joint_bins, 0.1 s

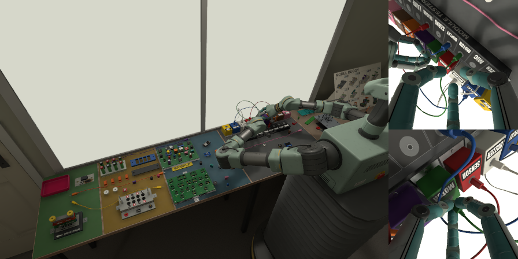R joints 65 22 -78 76 66 -52 38, 687 -27 75, 55 41 -72, 60 40 69, 7, tips 0 -8 146, 11 5 147, -13 6 148. L joints 56 41 -71 115 57 -69 61, 562 93 110, 58 -41 -70, -61 35 -71, 26, tips 0 21 146, 18 -10 146, -18 -11 146. Torso joints 428. Base. Camera -338 821 1099, 70 -25 -67, -35 -94 -2

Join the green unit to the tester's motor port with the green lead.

128 128 128 128 128 128 128 0 128 128 128 128 128 128 128 128 128 128 128 128 128 128 128 128 47 128 128 128 128 128 128 128 128 128 128 128 128 128
